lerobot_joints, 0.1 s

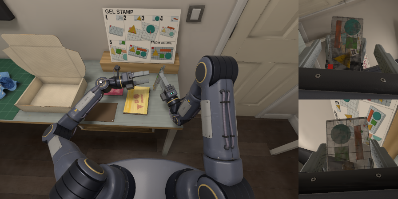R joints -17 62 -16 118 158 103 76, 549 -34 169, 82 47 33, 37 1 -93, 75. L joints 55 100 92 95 141 -40 -2, 548 41 176, 24 -97 6, -38 -3 93, 94. Torso joints 477. Base. Camera 47 4 681, 58 3 -81, 5 -100 0
{"right_j1.pos": -16.7, "right_j2.pos": 62.1, "right_j3.pos": -15.6, "right_j4.pos": 117.8, "right_j5.pos": 158.0, "right_j6.pos": 103.4, "right_j7.pos": 75.7, "right_grip.pos": 69, "left_j1.pos": 54.8, "left_j2.pos": 100.0, "left_j3.pos": 92.3, "left_j4.pos": 94.8, "left_j5.pos": 141.1, "left_j6.pos": -40.5, "left_j7.pos": -2.1, "left_grip.pos": 86, "t1.pos": 477.1, "forward.pos": 0.0, "left.pos": 0.0, "turn_left.pos": 0.0}

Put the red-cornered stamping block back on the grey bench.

{"right_j1.pos": -14.7, "right_j2.pos": 62.2, "right_j3.pos": -13.7, "right_j4.pos": 117.3, "right_j5.pos": 156.7, "right_j6.pos": 103.9, "right_j7.pos": 75.2, "right_grip.pos": 60, "left_j1.pos": 54.6, "left_j2.pos": 100.4, "left_j3.pos": 92.1, "left_j4.pos": 94.6, "left_j5.pos": 141.0, "left_j6.pos": -40.3, "left_j7.pos": -2.3, "left_grip.pos": 86, "t1.pos": 477.2, "forward.pos": 0.0, "left.pos": 0.1, "turn_left.pos": 0.0}
